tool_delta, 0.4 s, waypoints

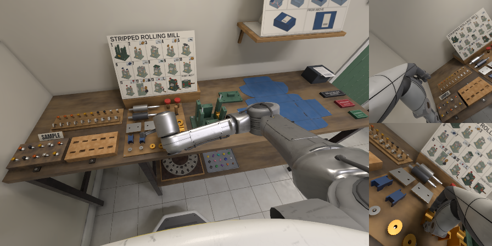R -103 581 397, 0 100 0, -24 0 97, 11, tips 15 32 134, 17 71 135, 7 47 73, -11 44 65. L -568 157 219, 0 100 0, 16 0 -99, 104, tips 9 10 133, 25 -112 135, 6 -113 135, -11 -113 131. Base. Head -9 51. Camera 603, 0 78 62, 100 0 0

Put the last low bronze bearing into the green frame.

R502499491500500504489t501517495i502485496m500501495r500502496 L500500500 B500500500
